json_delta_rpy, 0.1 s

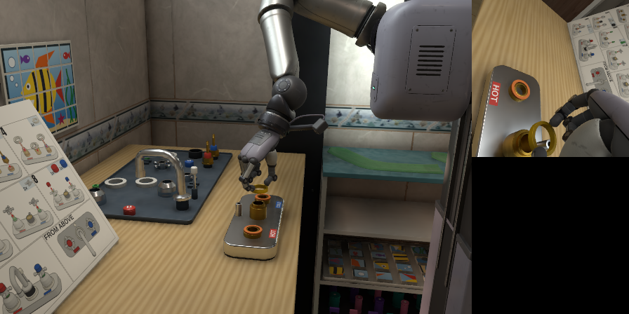R 336 108 85, -2 -2 -100, 61 79 -3, 18, tips 14 18 91, 14 60 91, 5 38 53, -8 35 47. Base. Camera 238 909 396, 17 -94 -29, -98 -18 1

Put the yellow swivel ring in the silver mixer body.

{"arm": {"position": {"x": 0.2, "y": 0.6, "z": -4.4}, "rotation": {"roll": -0.3, "pitch": 0.1, "yaw": 0.0}, "grip": 0.03}}
